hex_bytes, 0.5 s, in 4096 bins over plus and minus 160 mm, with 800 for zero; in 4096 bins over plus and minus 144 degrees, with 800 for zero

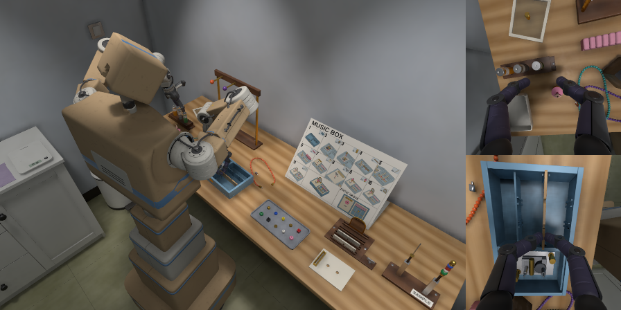R -85 1013 964, 12 98 -17, -75 -2 -67, 0, tips 0 -7 145, 0 7 146. L -317 917 1360, 18 95 26, 60 10 -79, 44, tips 0 30 146, 0 -30 146. Base. Camera 1069, -3 69 73, 100 4 0

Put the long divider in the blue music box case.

7EA7FF865800800800FFF800800800800800800800800800800800800A7A800800800800800800800800800
